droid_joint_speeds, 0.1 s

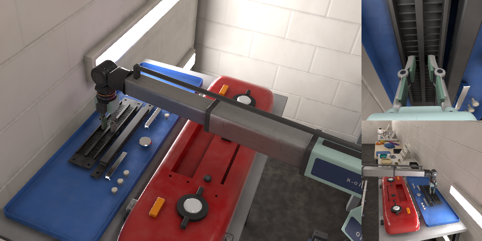R joints 58 88 270 273 0 -88 -99, 588 -846 15, 0 0 -100, -66 75 0, 24. Torso joints 651. Base. Camera 917 268 1006, -38 -67 -64, -89 45 6

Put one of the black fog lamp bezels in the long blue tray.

[0.03, 0.13, -0.019, -0.020, 0.00, -0.12, -0.03, 0.75, 0.000, 0.000, 0.000, 0.00]
